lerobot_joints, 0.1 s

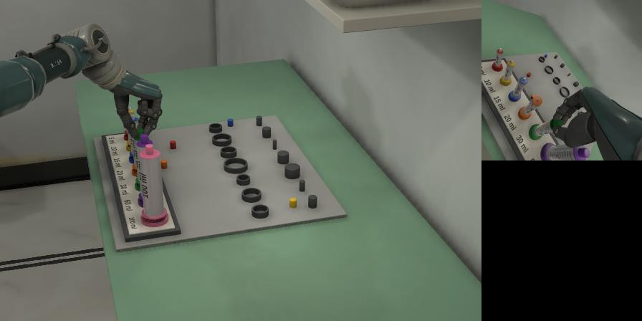R joints 95 63 -98 132 66 -55 40, 440 -97 149, 1 0 -100, 80 60 1, 6, tips 15 35 124, 24 55 125, 7 57 126, -10 43 56, -22 42 51. Torso joints 678. Camera 590 -1510 805, 3 89 -46, 100 -4 -2
{"j1.pos": 94.9, "j2.pos": 63.3, "j3.pos": -98.4, "j4.pos": 132.5, "j5.pos": 65.6, "j6.pos": -55.0, "j7.pos": 40.1, "grip.pos": 6, "thumb_x.pos": 14.6, "thumb_y.pos": 35.5, "thumb_z.pos": 124.4, "index_x.pos": 23.9, "index_y.pos": 55.5, "index_z.pos": 125.3, "middle_x.pos": 6.6, "middle_y.pos": 56.7, "middle_z.pos": 125.9, "ring_x.pos": -9.9, "ring_y.pos": 43.1, "ring_z.pos": 55.9, "little_x.pos": -21.8, "little_y.pos": 41.6, "little_z.pos": 51.0, "t1.pos": 677.9}

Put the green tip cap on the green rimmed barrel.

{"j1.pos": 94.9, "j2.pos": 63.2, "j3.pos": -98.4, "j4.pos": 132.5, "j5.pos": 65.6, "j6.pos": -55.0, "j7.pos": 40.1, "grip.pos": 8, "thumb_x.pos": 14.5, "thumb_y.pos": 34.5, "thumb_z.pos": 124.4, "index_x.pos": 23.9, "index_y.pos": 57.0, "index_z.pos": 125.4, "middle_x.pos": 6.6, "middle_y.pos": 58.3, "middle_z.pos": 125.9, "ring_x.pos": -10.2, "ring_y.pos": 42.7, "ring_z.pos": 56.2, "little_x.pos": -21.2, "little_y.pos": 40.8, "little_z.pos": 51.7, "t1.pos": 677.9}
